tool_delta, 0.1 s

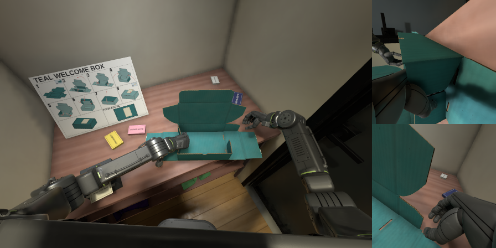R 285 610 430, -40 92 -2, -14 -4 99, 17, tips 13 25 104, 18 54 106, 4 55 105, -10 55 102, -23 57 92. L -24 657 374, -8 69 72, -99 -11 -1, 0, tips 5 -36 101, 17 -48 105, 4 -45 104, -10 -42 101, -23 -46 92. Base. Head 3 54. Camera 1504, 0 81 58, 100 0 0

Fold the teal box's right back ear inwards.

R495518513499501501499t500500500i500500500r500500500l500500500 L502500504500501501500t512467479i499523488m500509495r501505497l500499500 B500500500
